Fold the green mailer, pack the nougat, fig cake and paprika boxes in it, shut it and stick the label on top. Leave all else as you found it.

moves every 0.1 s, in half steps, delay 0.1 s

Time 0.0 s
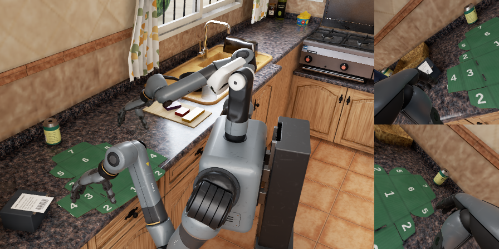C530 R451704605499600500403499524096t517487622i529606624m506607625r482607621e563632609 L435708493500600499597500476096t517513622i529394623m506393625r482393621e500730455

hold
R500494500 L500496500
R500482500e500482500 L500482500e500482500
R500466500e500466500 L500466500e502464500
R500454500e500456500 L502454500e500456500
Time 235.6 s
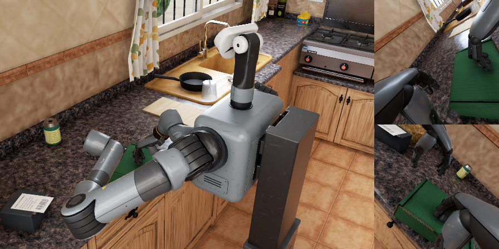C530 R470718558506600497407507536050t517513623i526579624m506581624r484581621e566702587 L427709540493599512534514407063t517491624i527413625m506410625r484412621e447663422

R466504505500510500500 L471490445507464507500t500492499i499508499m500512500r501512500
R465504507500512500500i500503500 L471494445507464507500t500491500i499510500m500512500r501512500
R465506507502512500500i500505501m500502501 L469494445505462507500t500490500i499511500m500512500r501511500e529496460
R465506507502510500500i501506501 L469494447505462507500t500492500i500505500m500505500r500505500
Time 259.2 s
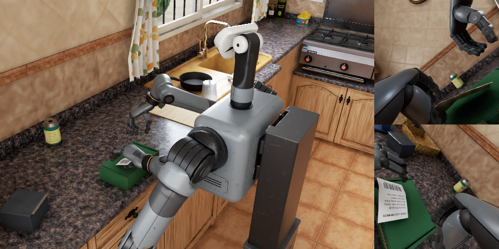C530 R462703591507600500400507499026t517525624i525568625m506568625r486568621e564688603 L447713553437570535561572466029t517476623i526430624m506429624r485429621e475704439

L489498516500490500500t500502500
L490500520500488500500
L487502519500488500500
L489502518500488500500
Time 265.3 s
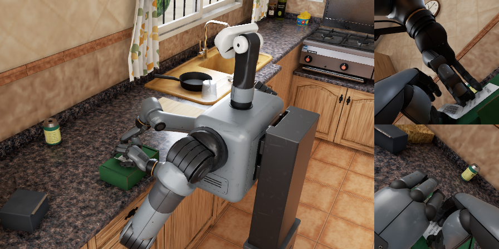C530 R455717568513599489405516527026t517525624i525567624m506568625r486568621e554697592 L444714556417547530542588477033t518479624i526430624m506429624r485429621e474705450

L494502491t498505500
Ri500501500 L494502491t498504500e490494492
L494502491t498503500
Rm500502501 L494502491
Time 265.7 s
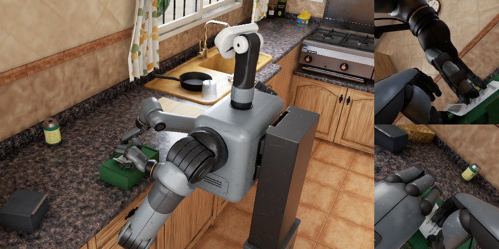C530 R455717568514598489405516527025t517525624i525568624m506567624r486568621e554697592 L443714555417548530542588477034t517480624i526430624m506429624r485429621e473704448

L494502491t498502500
Lt498502500
Rm500503502 L498502498t498501499
Ri500500501
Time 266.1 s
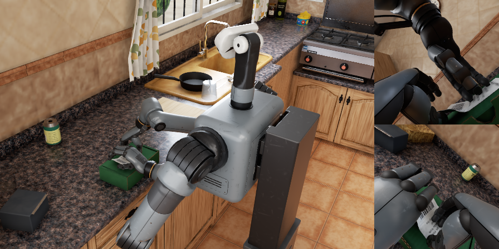C530 R456717568514598489405516527026t517525624i525568624m506567624r486568621e554697592 L443714554417548530542588477033t516479624i526430624m506429624r485429621e473704447

Lt499500499
L500500498
L498498492500500498500
L497494486503502495500t501499500
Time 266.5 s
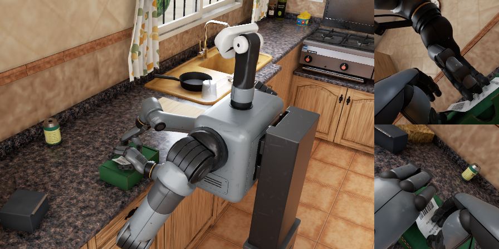C530 R455717568514598489405516527025t517525624i525568625m506567625r486568621e554697592 L443714553417548529543587477033t515479623i526430624m506429624r485429621e473704446

Ri500501500m500504502 L497494484512502487500t501498500
L501498485520502480500
L501500485524502475500
L503500485524502475500
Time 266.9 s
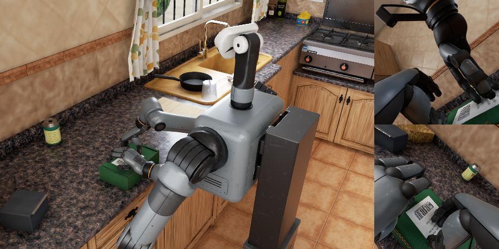C530 R456717568514598489405516527026t517525624i525568625m506567625r486568621e554697592 L443714550425554537554583487032t516478623i526430624m506429624r485429621e474704441

L504502487524504475500
Rm500505502 L502504487522504477500
R498510488 L500510492515502485500
R491510477 L500514498
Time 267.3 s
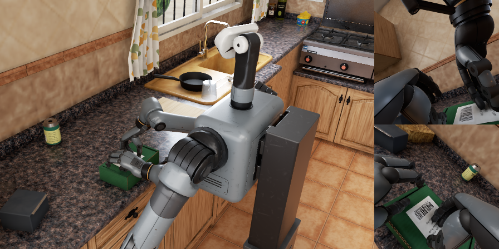C530 R455717567514598489405516527026t517525624i525568625m506567624r486568621e554697592 L444715547435559548566575498031t516478623i526430624m506429624r485429621e477704436

R486510470i500501500
R483510467 L498506500
R483508467m500506502 Lt501500501
R482508469i500502500
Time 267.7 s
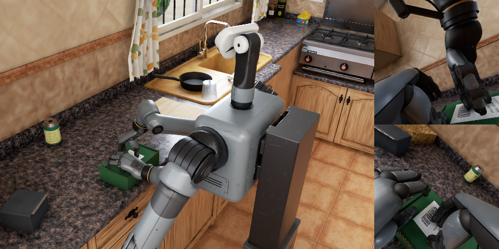C530 R452717561514598489405517527025t517525624i525567624m506567624r486568621e549697589 L444716547435559548566575498030t517476623i526430624m506429624r485429621e477704436

R478508480i500502500m500507502 L498502500
R474508491e477492498
R469508506 Lt500502500
R470508514i500503501m500508503 Lt499503500
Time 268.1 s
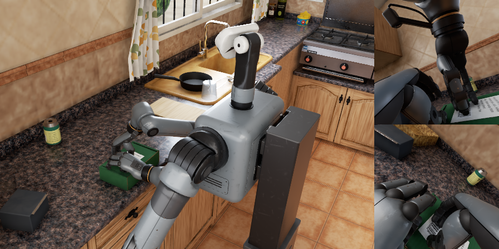C530 R447718559514598489405517527025t517525624i525567624m506566624r486568621e544696589 L444716547435559548566575498029t518476624i526430624m506429624r485429621e477704436

R491508506
R515508493m500509503
R529508484i500503501
R536512478i500500501 Lt499503500
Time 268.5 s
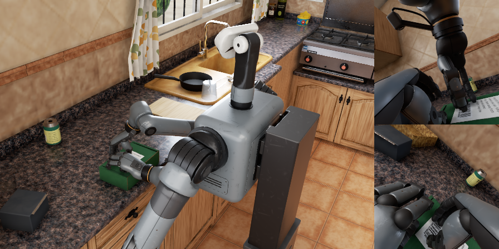C530 R448717558514598489405516527029t517525624i526570625m506572625r486568621e545696588 L444716547435559548566575498030t517476623i526430624m506429624r485429621e477704436

R538512478i500499500m500503502
R539512480i500498499m500501502
R538512494m500500502 Lt499504501
R533512512m500499501
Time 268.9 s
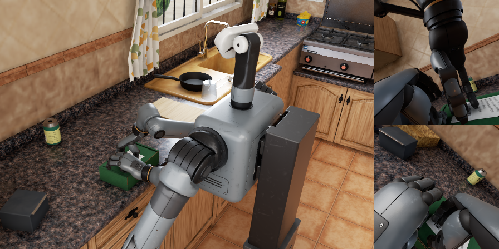C530 R456717555513599489405516527028t517525624i525568625m506573625r486568621e550698588 L444716547435559548566575498030t517476623i526430624m506429624r485429621e477704436

R528512527m500498501 Lt498504501
R523508534
R519500535m500500501
R517490531 Lt498505500
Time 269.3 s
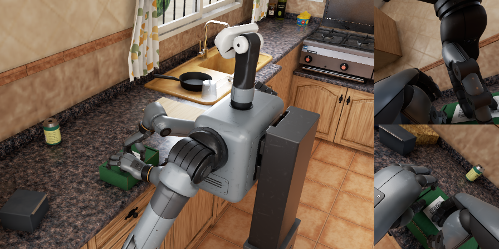C530 R461717561514598489405517527026t517525624i525568624m506568625r486568621e556698591 L444716547435559548566575498030t517476624i526430624m506429624r485429621e477704436

R511478524
R506470517m500500499
R502478510m500499499
R501492504
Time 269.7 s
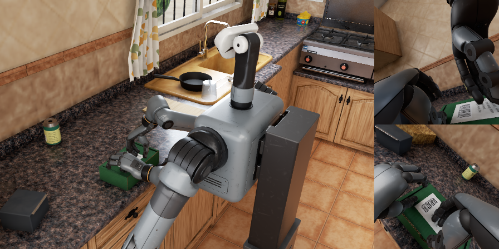C530 R462712565515598488405517527027t517525624i525568624m506569625r486568621e557697593 L444716547435559548566575498030t517477623i526430624m506429624r485429621e477704436

hold
Lt498505501
hold
hold
R498500498 Lt499506501
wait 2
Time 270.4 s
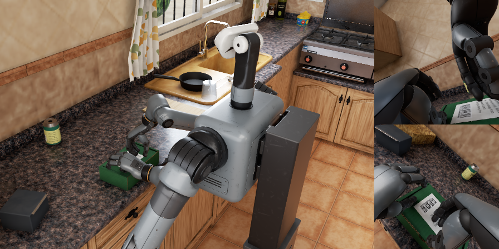C530 R462712565515598488405517527026t517525624i525568624m506568625r486568621e557697593 L444716547435559548566575498030t517477624i526430624m506429624r485429621e477704436

R498500500
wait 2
R506480511t500499500i500501500r500501500 L498490500e492496502
R515462525500498502500t500497500i500503500m500503500r500503500 L498476498t498507500i500499500m500499500r500499500e490496500
R527456552504492507500t500492500i501508500m500508500r499509500 L499468496t499504500e493496495
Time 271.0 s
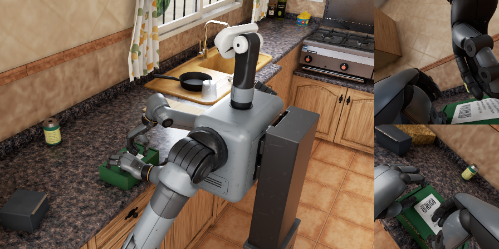C530 R463709566515598489405517527027t517525624i525569624m506568625r485569621e557696594 L444714547435559548566575498034t516481624i526430624m506429624r485429621e476703436

R540462576506486511500t500487500i501513500m500514500r499512500 L504466489t501500499i500497500m500497500r500497500e496496491
R545464591509484513500t500483500i502516500m500516500r499513500 L510452469t501503499i501492500m500492500r499492500e498490472
R545468593509484513500t500483500i501516500m500516499r499515500 L516440450t501509499i501487500m500487500r499488500e501482453
R543468593509482513500t500489500r499512500 L518434435t500514500i502484500m500484500r499486500e503476444
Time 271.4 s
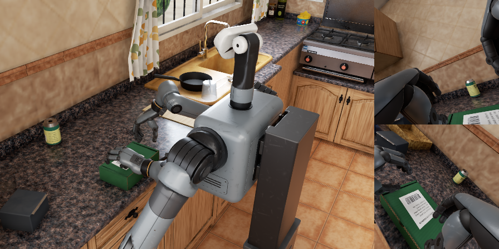C530 R472701586506600495402507516062t517508624i527586625m506586625r484584621e572692600 L446703541435559548566575498047t516485623i526422625m506422625r485422621e475701430

R540470586509484513500 L518438435t500513500i501487500m500487500r499487500e503476446
R525480554506490509500m500502500 L512462459e502484467
hold
L498500500
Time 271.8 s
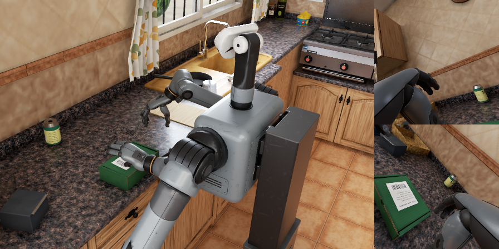C530 R478696598499600500400499508073t517502624i528591625m506592624r483592621e582689601 L449695532435559548566575498072t516498623i528409625m506409625r483409621e476697422

hold
L498500500
hold
hold
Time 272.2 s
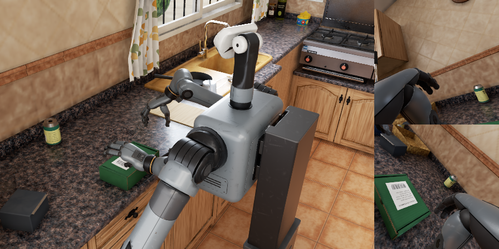C530 R477696598500600500400500508073t517502624i528591625m506592624r483592621e582689601 L448695532435559548566575498072t516498623i528409625m506409625r483409621e476697422

hold
hold
hold
hold
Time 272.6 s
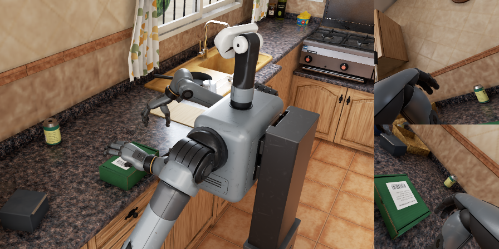C530 R477696598500600500400500508073t517502624i528591625m506592624r483592621e582689601 L448695532435559548566575498072t516498623i528409625m506409625r483409621e476697422

hold
hold
hold
hold
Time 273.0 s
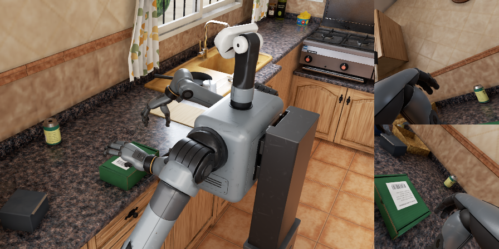C530 R477696598500600500400500508073t517502624i528591625m506592624r483592621e582689601 L448695532435559548566575498072t516498623i528409625m506409625r483409621e476697422

hold
hold
hold
hold
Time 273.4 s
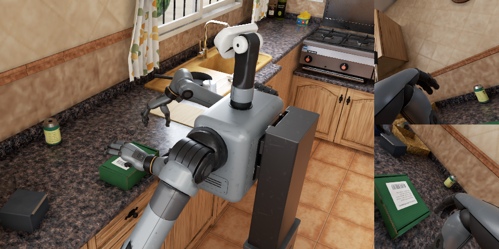C530 R477696598500600500400500508073t517502624i528591625m506592624r483592621e582689601 L448695532435559548566575498072t516498623i528409625m506409625r483409621e476697422

done
